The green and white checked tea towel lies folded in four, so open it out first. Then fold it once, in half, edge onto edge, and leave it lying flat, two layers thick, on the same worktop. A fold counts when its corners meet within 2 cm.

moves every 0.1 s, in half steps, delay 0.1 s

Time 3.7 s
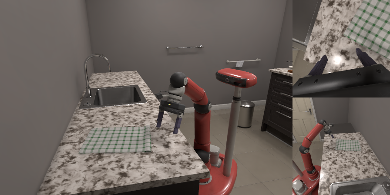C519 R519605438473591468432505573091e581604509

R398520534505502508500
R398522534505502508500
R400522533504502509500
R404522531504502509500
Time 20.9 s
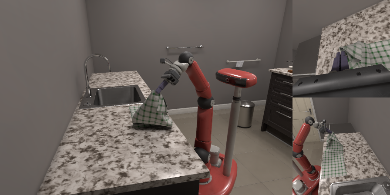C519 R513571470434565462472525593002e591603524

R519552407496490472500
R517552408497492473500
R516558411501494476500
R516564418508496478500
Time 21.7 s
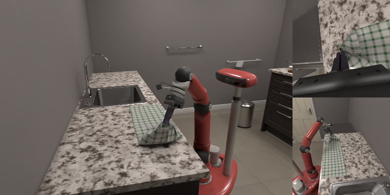C519 R521599431463587468475525594002e580604503

R512578438526502488500
R510576446530502490500
R509570459531504497500
R508562469532504501500
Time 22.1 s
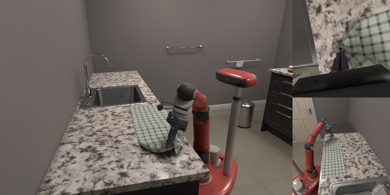C519 R523616418469594487478507597002e575608489

R505536482520502501500
hold
R498502504502500499500
hold
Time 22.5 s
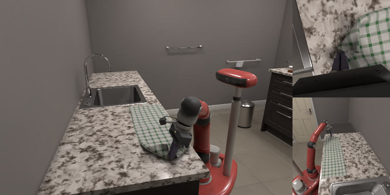C519 R524622414468595499480494598002e574610484

hold
hold
R499498503
hold
hold
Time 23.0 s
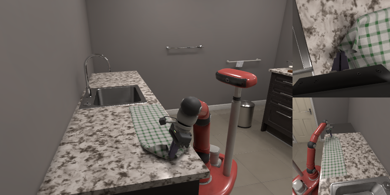C519 R524622414468595500480494598002e574610483

hold
R499498503500500500500
hold
hold
hold
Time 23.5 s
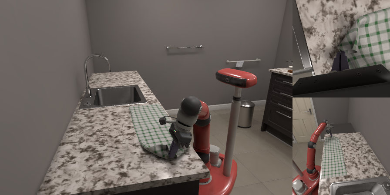C519 R524622414468595500480493598002e574610483

R499500503499500498522
hold
hold
R499496503498500501500
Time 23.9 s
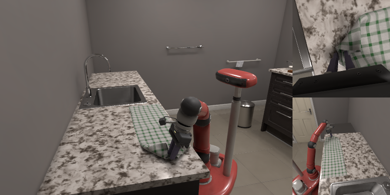C519 R524622414469595500480493598024e574610483

hold
R499498503
hold
R499482503488498496500
R499456503471494492505
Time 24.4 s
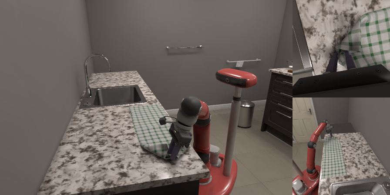C519 R524622414468595500480494598024e574610483

R501440516463494491500
R509438532464494492503
R519446552470496493500
R528452573476496496500
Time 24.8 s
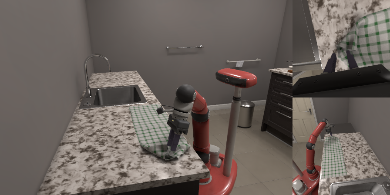C519 R525612417475594478476516596032e575607492

R522468564484498498500
R513484535
hold
hold
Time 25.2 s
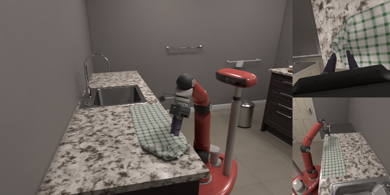C519 R529605428477591466475529593032e581604506

hold
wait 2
R499496506
R500496507
hold
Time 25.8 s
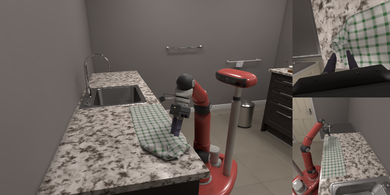C519 R529605428477591466475528593032e581604506

hold
hold
R497506509505484504493
R494514516510470508487
R494518520513464509500
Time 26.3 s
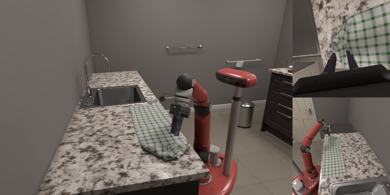C519 R529605429477591466471527592028e581604507

R496518519513464509493
R495518518513464509500
R493516519513466509496
R494518520513466509500
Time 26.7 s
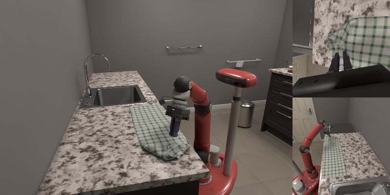C519 R528610432480593470444514581007e583603509

R496518519514464510493
R493522514514464510500
R488526508512468507500
R480534491512480500500
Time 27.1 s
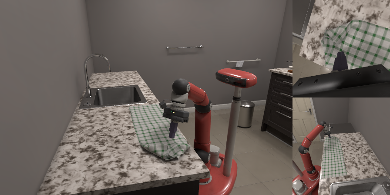C519 R527614435480594473426504567000e583603511

R472540475513492494500
R461538461510500494500
R455528455
R451514450497502502500
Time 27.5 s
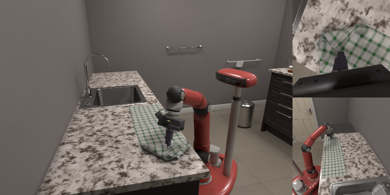C519 R522621430485597479420500561000e578604504

R448502445492502505500
R445496445488502508500
R445498445486502511500
R445496445483502514500
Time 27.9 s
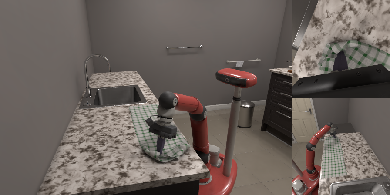C519 R511623419482595476421501562000e571608493

R446494446479502516500
R446492446479502519500
R454486454479502519510
R482460476478502514506
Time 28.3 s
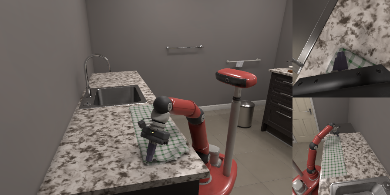C519 R498622405470588462422500563000e566611487

R515436505480506510508
R559438529488512496500
R587460539497518481518
R600476540503520472500
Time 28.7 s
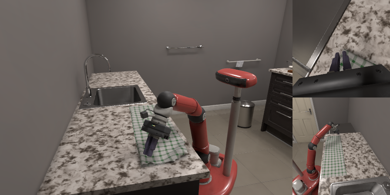C519 R502612406465582455425504566011e570608491

R601480542505522471506
R601486547505522471500
R601494549504522473504
R600502552504522476500
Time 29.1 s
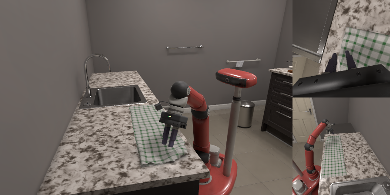C519 R526608415477590462440517578031e579605500

R598506553505524478505
R598508553505524478500
R591510549505522478500
R558506531503514486500
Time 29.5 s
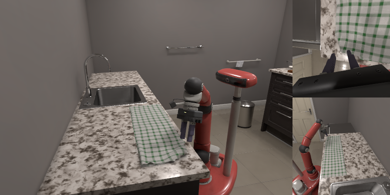C519 R547610426485594468458523588036e586603512

R520502513
hold
hold
hold
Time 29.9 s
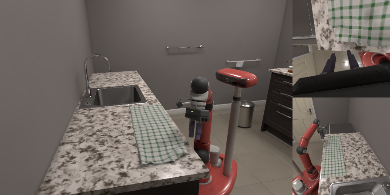C519 R551610429488595470463524590036e587603514

hold
R498498501
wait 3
R494502499506480506500
R489504498513462513500
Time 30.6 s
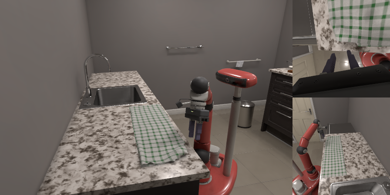C519 R551610428488595470463524590036e586603513

R488506496516452518500
R489506498515452519500
R489504498515452519500
R487506499516452518500
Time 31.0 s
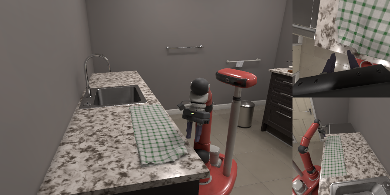C519 R549612427485596475435509575036e585603510

R486506497516452518500
R484506498516452518500
R483508496516452518500
R482510495516454518500
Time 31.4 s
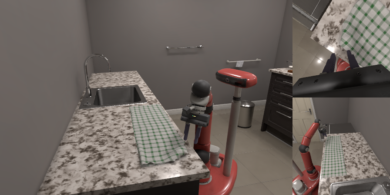C519 R547613426480596481413492548036e584604507

R484510494515452519500
R487508494515452519500
R489506498516452518500
R490508495517454515500
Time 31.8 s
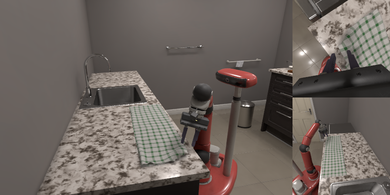C519 R543616425472595484404474509036e584604505

R492514491522464505500
R492516488527478497500
R494512490520490494500
hold
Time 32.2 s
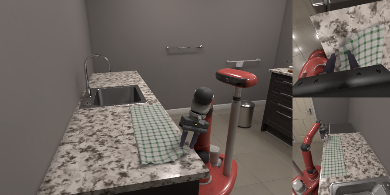C519 R542618423472596491406471484036e582605500

hold
hold
hold
R498502504
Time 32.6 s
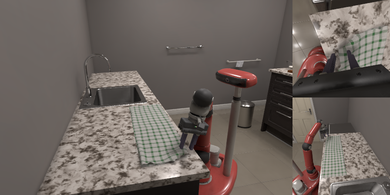C519 R541619422474596495405473482036e581605497

R496504505
R498506504
R499510503
R499510503
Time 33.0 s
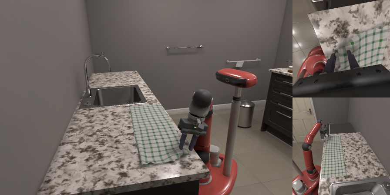C519 R541620422474596494405473482036e581605498

R499510503
R498510501
R499510503
R499510503
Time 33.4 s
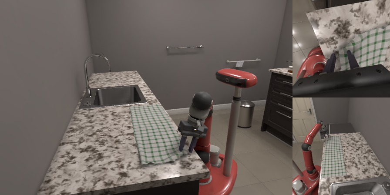C519 R541622422474596495405473482036e582605499

R499510503
R499498503
hold
hold
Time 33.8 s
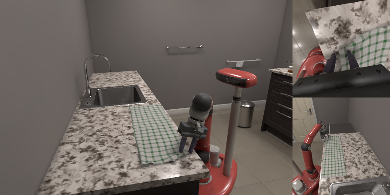C519 R541623422474596494405473482036e582605500

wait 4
R499500503
hold
R494500502
R488500500500500500464
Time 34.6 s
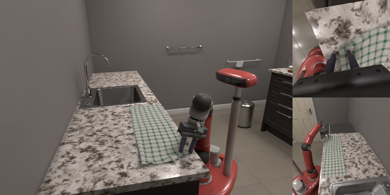C519 R541623422474596494405473482036e582605500

R486500500
R488498500
R494498502
hold
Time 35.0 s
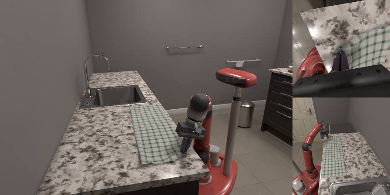C519 R538624422474596495405473482002e581605499

hold
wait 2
R491478501487498494500
R483456499475496490500
R478444500468494487500
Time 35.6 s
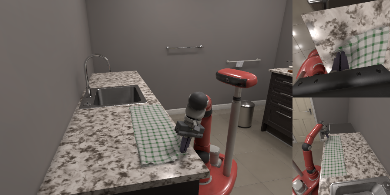C519 R537621421476596489405474483002e581605499

R480448499468494487500
R487466499480498491500
R494486502
hold
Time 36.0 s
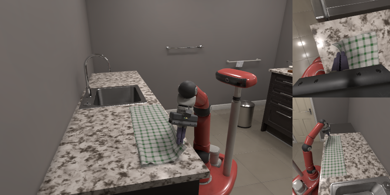C519 R534612421484595472404478484002e579605501

hold
R500498504
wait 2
R500498504
hold
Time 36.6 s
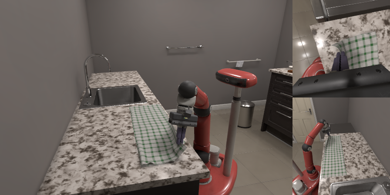C519 R534612421483595472404478484002e579605501

hold
R501500502
hold
R486486500495492508500
R462462496491482520500
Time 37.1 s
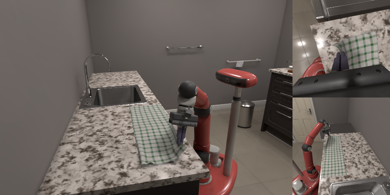C519 R534612421483595472404478484002e580605501

R442444492486474530500
R439438490486472533500
R439438490485472536500
R438440488485472536500
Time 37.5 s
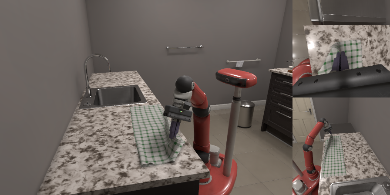C519 R525603419472588461413460471002e578605500

R438442488487474539500
R436444489491478541500
R437448491494482542500
R436450489494482542500
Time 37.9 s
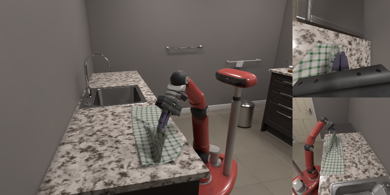C519 R510589416457573447437433460002e574606497

R436452489493482545500
R436458489493482545500
R433468488499484543500
R428480487508486542500
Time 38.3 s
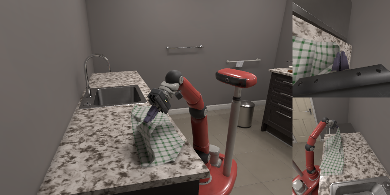C519 R498581413445557439462418457002e573606498

R422498486516488540500
R420510487519490540500
R420518487522492541500
R422522486523492540500
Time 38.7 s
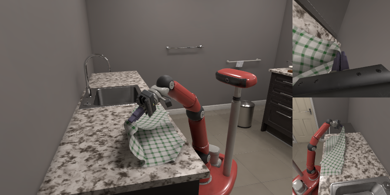C519 R480581409435544438495417445002e567608494

R422528486525492539500
R426534488527494538500
R433542488528498537500
R436550489531500537500
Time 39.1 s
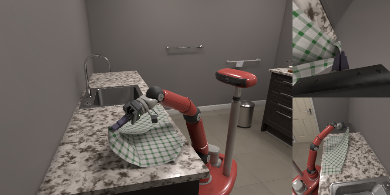C519 R466586406428537442517428433002e563610491

R441556490532500534500
R445560492533500533500
R451560494534502530500
R457564492537504528500
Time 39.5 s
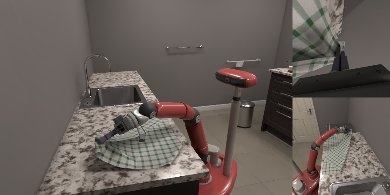C519 R453598404419530450533452419002e561611488

R461566492538506526500
R465566494540506524500
R475550497531506518500
R488524500515502509500
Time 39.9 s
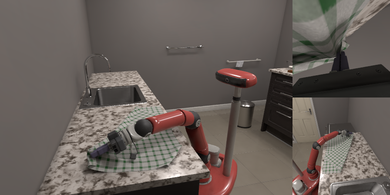C519 R444612402412526460536483408002e560614482

hold
R500496504500500500500
R499498503
hold
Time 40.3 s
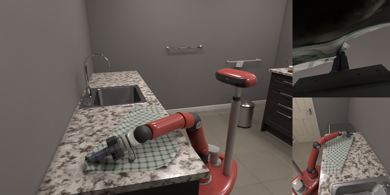C519 R443615401411525463536491407002e560615480

hold
R498500501
hold
R498500501501500502500
hold
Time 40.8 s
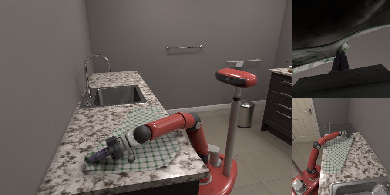C519 R442616401411525463536491407002e560615480

hold
hold
R502498503500500500522
hold
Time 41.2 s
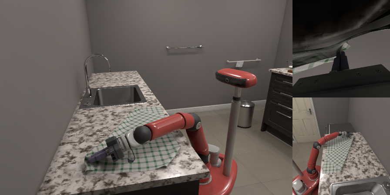C519 R443616401411525463536491407009e560615480

hold
hold
hold
hold
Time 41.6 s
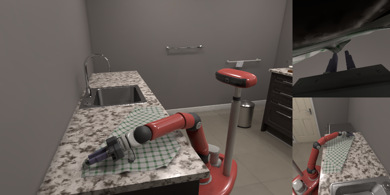C519 R443616401411525463536491407024e560615480

R499492503498500501504
R502464503489500509500
R508436505480500513500
R524434504475498497500
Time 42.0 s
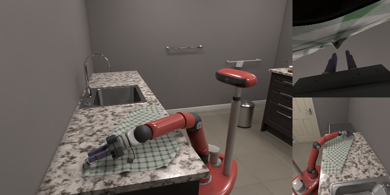C519 R443609402409518462536487408028e562614480

R538450507472496478503
R545466511471494466500
R549476509472492463500
R548480507471492462500
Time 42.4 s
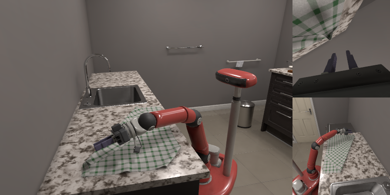C519 R452601403416527454534461415031e562611487

R548480507471492462503
R549480509472492463500
R549480509472492463500
R549486509473498462500
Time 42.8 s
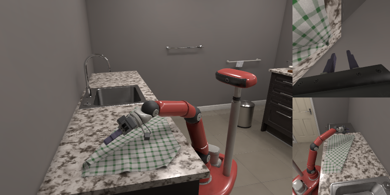C519 R462597404427538443524436427034e564609493

R548490507476506463500
R548494507481516463500
R549498509483520463503
R549502509485522462500
